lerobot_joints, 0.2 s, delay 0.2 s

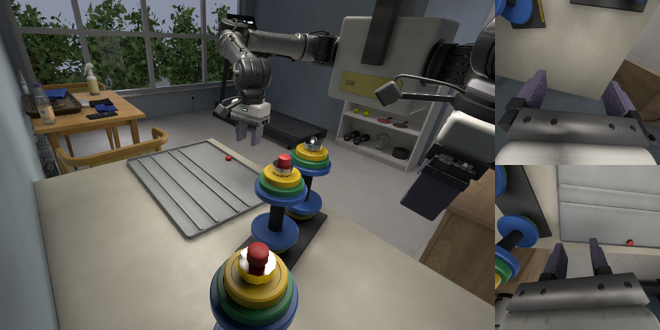R joints 96 26 -105 95 94 -78 -127, 537 -92 208, 0 0 -100, 26 -97 0, 39. L joints 101 50 -98 78 105 -86 -54, 607 348 308, 2 -17 -98, -99 -14 0, 94. Torso joints 380. Base. Camera 977 397 479, -59 -65 -48, -76 65 6
{"right_j1.pos": 96.2, "right_j2.pos": 26.5, "right_j3.pos": -104.6, "right_j4.pos": 95.4, "right_j5.pos": 94.4, "right_j6.pos": -77.8, "right_j7.pos": -127.1, "right_grip.pos": 41, "left_j1.pos": 101.2, "left_j2.pos": 50.0, "left_j3.pos": -98.4, "left_j4.pos": 78.0, "left_j5.pos": 105.2, "left_j6.pos": -86.1, "left_j7.pos": -54.3, "left_grip.pos": 100, "t1.pos": 380.5, "forward.pos": 0.0, "left.pos": 0.0, "turn_left.pos": 0.0}

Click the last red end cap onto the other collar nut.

{"right_j1.pos": 92.4, "right_j2.pos": 41.1, "right_j3.pos": -108.7, "right_j4.pos": 106.9, "right_j5.pos": 86.6, "right_j6.pos": -73.1, "right_j7.pos": -122.8, "right_grip.pos": 41, "left_j1.pos": 101.2, "left_j2.pos": 49.9, "left_j3.pos": -98.4, "left_j4.pos": 78.0, "left_j5.pos": 105.2, "left_j6.pos": -86.1, "left_j7.pos": -54.3, "left_grip.pos": 100, "t1.pos": 380.6, "forward.pos": 0.2, "left.pos": 0.0, "turn_left.pos": 0.0}
